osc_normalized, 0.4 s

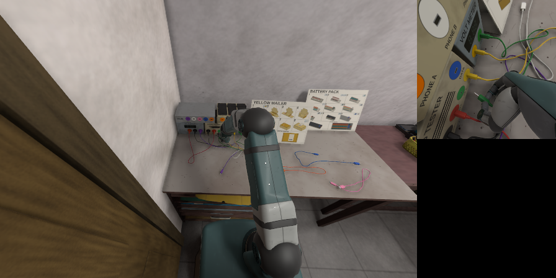R 703 132 31, 54 59 -60, -8 -67 -74, 0, tips 18 36 106, 19 56 108, 7 45 62. Base. Camera 20 176 757, 68 3 -74, 4 -100 0

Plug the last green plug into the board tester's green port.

[0.066, 0.007, -0.024, 0.005, 0.004, -0.008, 0.99, -0.001, -0.020, 0.015, -0.004, 0.015, 0.020, 0.000, 0.000, 0.000, 0.000, 0.000, 0.000]
